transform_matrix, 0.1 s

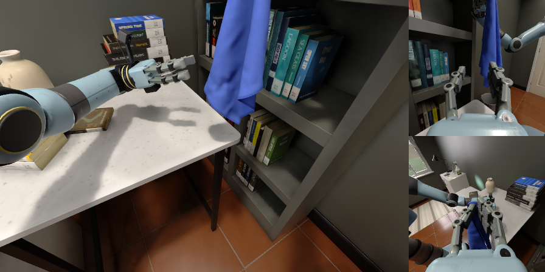R 536 31 1173, -17 96 -20, 98 14 -15, 3. L 559 171 942, 3 -96 28, -100 -3 0, 50. Head 15 42. Camera 155 22 1100, 72 19 -67, 26 -97 0
right matrix: 0.122 0.978 -0.168 0.536 0.223 0.138 0.965 0.031 0.967 -0.155 -0.202 1.173; gripper: 0.003
left matrix: -0.007 -0.999 0.033 0.559 0.278 -0.034 -0.960 0.171 0.960 0.002 0.278 0.942; gripper: 0.050
head: 0.262 0.732

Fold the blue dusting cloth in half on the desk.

right matrix: 0.193 0.967 -0.165 0.536 0.230 0.119 0.966 0.032 0.954 -0.225 -0.199 1.173; gripper: 0.000
left matrix: -0.007 -0.999 0.033 0.559 0.278 -0.034 -0.960 0.171 0.960 0.003 0.278 0.942
